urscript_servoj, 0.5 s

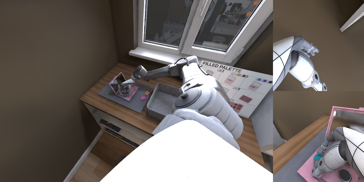R joints 34 69 -69 75 -30 49 124, 535 -331 828, -37 49 -79, 80 61 0, 8, tips 17 33 122, 18 68 124, 7 47 72, -11 45 64. L joints -2 69 56 141 -120 90 -52, 451 425 1299, 89 -39 -23, -35 -92 18, 104, tips 9 10 133, 25 -112 135, 6 -113 135, -11 -113 131. Torso joints 754. Base. Head -44 48. Camera 110 -54 1450, 48 -46 -75, -69 -72 0
servoj([0.6017, 1.2075, -1.1970, 1.3150, -0.5312, 0.8492, 2.1626]) # right
rq_move(234) # right
set_thumb([0.017, 0.033, 0.122]) # right
set_index([0.018, 0.068, 0.124]) # right
set_middle([0.007, 0.047, 0.072]) # right
set_ring([-0.011, 0.045, 0.064]) # right
servoj([-0.0299, 1.2022, 0.9732, 2.4551, -2.0944, 1.5655, -0.9080]) # left
rq_move(0) # left
set_thumb([0.009, 0.010, 0.133]) # left
set_index([0.025, -0.112, 0.135]) # left
set_middle([0.006, -0.113, 0.135]) # left
set_ring([-0.011, -0.113, 0.131]) # left
set_torso([0.754])
set_base([0.000, 0.000, 0.0000])
set_head([-0.7659, 0.8433])

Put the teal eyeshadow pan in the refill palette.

servoj([0.6021, 1.2108, -1.1962, 1.3197, -0.5314, 0.8485, 2.1648]) # right
rq_move(220) # right
set_thumb([0.016, 0.029, 0.122]) # right
set_index([0.017, 0.073, 0.124]) # right
set_middle([0.007, 0.047, 0.076]) # right
set_ring([-0.011, 0.044, 0.067]) # right
set_base([0.000, 0.000, 0.0004])
set_head([-0.7648, 0.8430])
